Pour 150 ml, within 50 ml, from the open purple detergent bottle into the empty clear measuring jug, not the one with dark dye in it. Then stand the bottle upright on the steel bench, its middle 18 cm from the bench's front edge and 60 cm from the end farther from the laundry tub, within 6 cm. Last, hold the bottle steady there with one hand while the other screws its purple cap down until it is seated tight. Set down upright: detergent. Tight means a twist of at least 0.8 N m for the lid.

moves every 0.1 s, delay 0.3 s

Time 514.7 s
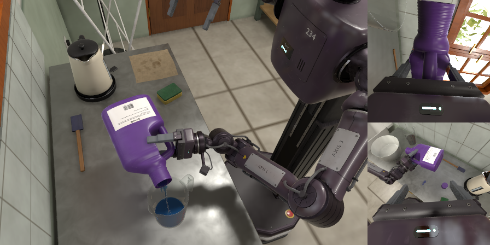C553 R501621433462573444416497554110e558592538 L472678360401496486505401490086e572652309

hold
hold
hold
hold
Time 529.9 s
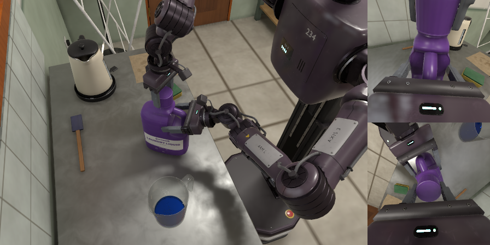C553 R483666398500600500438500422057e512574464 L484689398409534524525499597086e560635309

R501501501500549500500e499502499
R501501501500549500500e498504499
R500501501500549500500e499502499
R500501502500549500500e499502499
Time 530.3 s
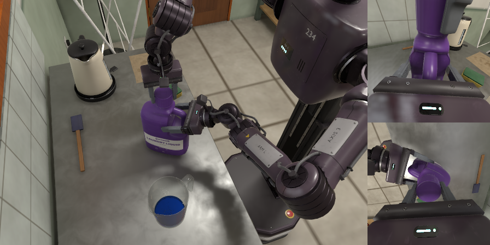C553 R483667398501600500401501486057e510578466 L484689398409534524525499597086e560635309

R501501502500549500500e500500498
R501501502500550500500
R501501501500550500500e500500497
R500501501501549500500 L501499500500500500500
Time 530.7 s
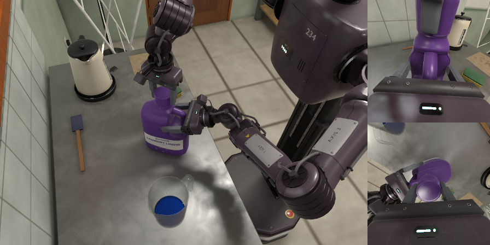C553 R483667398501600499418501557057e510578467 L484689398409534524525499597086e560635309

R501501501501549500500e499502496
R501501502500550500500e499502498
R501501502500549500500e501499497
R501501502501549500500
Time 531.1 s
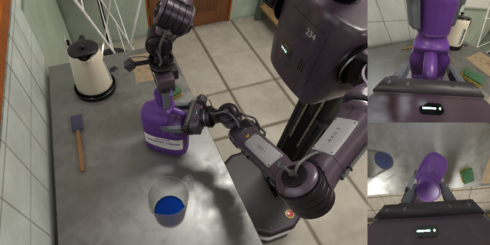C553 R483667398500600499480501598057e510578467 L484689398409534524526500597086e560635309

R501501502501549500500e500500495
R501501502501550500500
R502501502501549500500e500499495
R502501502501549500500e500500495
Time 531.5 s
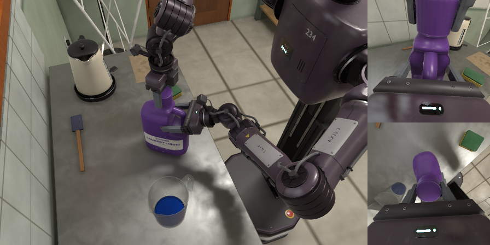C553 R483667398500600499553501585057e510579467 L484689398409534524526500597086e560635309

R502501502501548500500e501499495
R501501502501539500500
R501501502500530499500e498503497
R501500502500523499500
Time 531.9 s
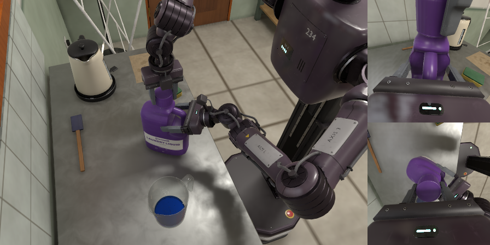C553 R483667398499600500597501524057e510578466 L484689398409534524526500597086e560635309

R502500502500517500500
R502500502500512500500
hold
hold
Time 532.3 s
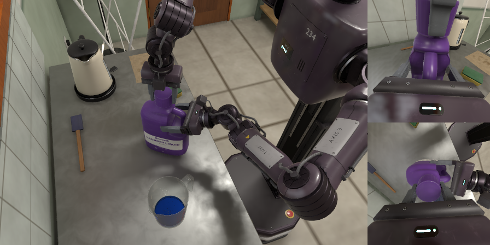C553 R483667398499600500598501480057e510578466 L484689398410534527529500596086e561634308

hold
hold
R501501500500513499500e502498495
R501501500500520499500
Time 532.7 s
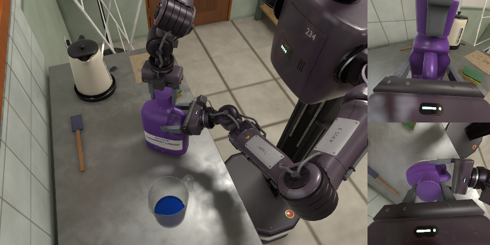C553 R483667398499600500596501473057e510578466 L484689398410534528530500596086e561634308

R502500501500516500500
hold
hold
hold
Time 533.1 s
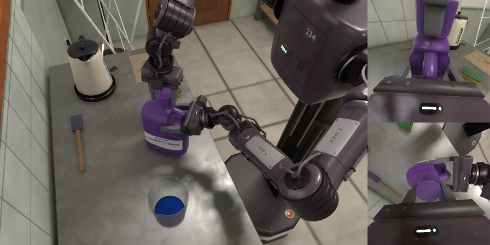C553 R483667398500600501593500462057e510578465 L484689398410534527529500596087e561634308

hold
R501500500499514500500
R500500501499521500500e498504499
R501500501500517500500
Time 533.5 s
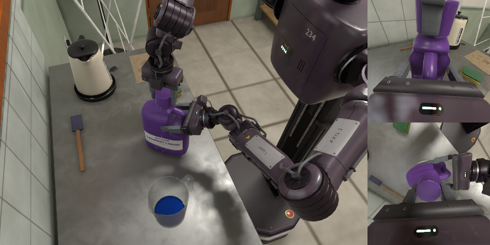C553 R483667398500600501591500459056e510578465 L484689398410534528529500596086e561634308

R501500501
L500499499
hold
hold
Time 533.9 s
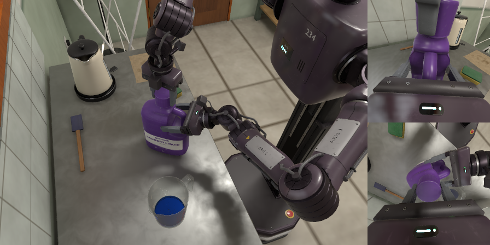C553 R483667398500600500584500446056e510578466 L484689398410534528530500595086e561634307

R501499501500503500500
R501498501500501500534 L500500499499494500524
R501498501500501501500
hold
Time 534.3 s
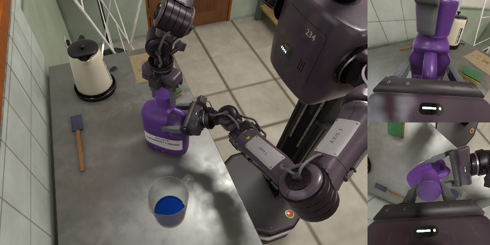C553 R483667398500600500584500446056e510578466 L484689398410534529530500595086e561634307

hold
hold
hold
hold
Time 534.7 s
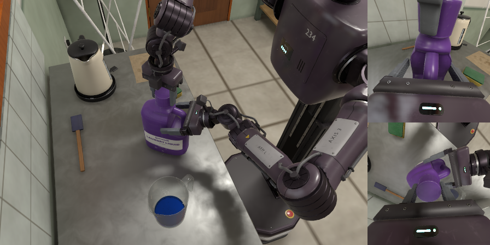C553 R483667398500600500585500447056e510578466 L484689397409534525526500596107e560635309

hold
R501498501 L503499500
R501486501e504492496 L511497498e502495497
R502473501e511481498 L522495495e506496493
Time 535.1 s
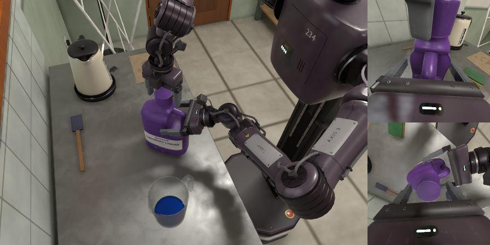C553 R483667398499600500584501446090e510578466 L484689398409534524525500597110e560635309

R507467504497500504500e513478513 L533492493e515505487
R512466507493500509500e512483530 L540491491500500500500e525514485
R515470510491500512500 L540490491e530518485
R515477512491500512500 L537491492e530519488
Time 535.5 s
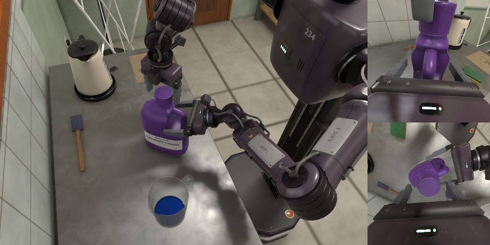C553 R483661398499600500584501446090e513574466 L488688396409534524525500597110e561634308

R511484510492500510500 L528493494e522513492
R507489506494500507500 L519495496
R503495503497500504500 L510497497
hold
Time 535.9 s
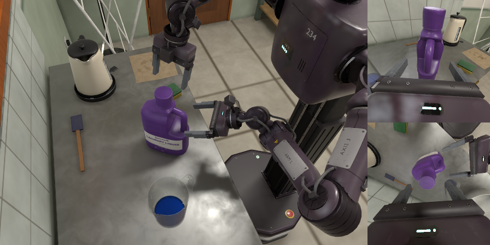C553 R489648402483598488583508445090e518568482 L505684392409535524525500597110e573641301

hold
R502499500
hold
hold
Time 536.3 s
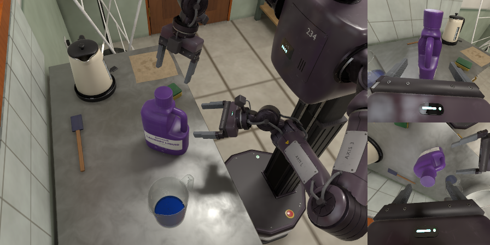C553 R490645404476595483582511444090e520568489 L510683390409534524525500597110e577643300

L502500502
L502501503
hold
hold
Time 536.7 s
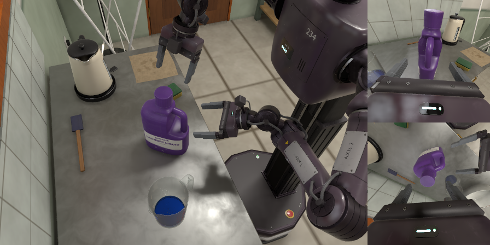C553 R490645404476595483583511445090e520568488 L510683390409534524525500597110e577643300

hold
R502499501
hold
hold
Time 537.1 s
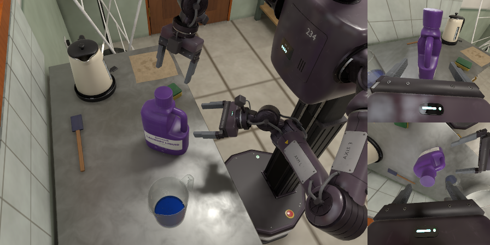C553 R490645404476595483583511445090e520568488 L510683391409534524525500597110e577644301

hold
hold
hold
hold
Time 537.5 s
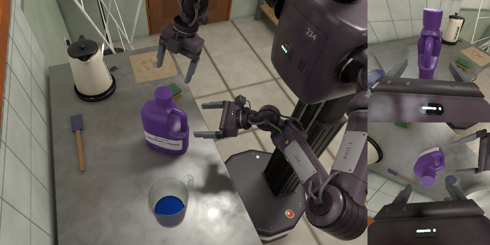C553 R491645404476595483583511445090e520568489 L511683391409534524525500597110e577644301

hold
hold
hold
hold
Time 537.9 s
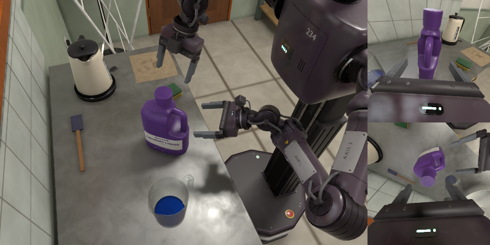C553 R490645404476595483583511445090e520568489 L511683391409534524525500597110e577644301

hold
hold
hold
hold
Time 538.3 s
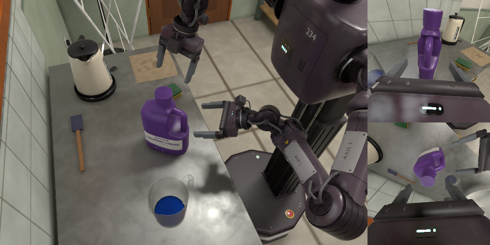C553 R490645404476595483583511445090e520568489 L511683391409534524525500597110e577644301

done
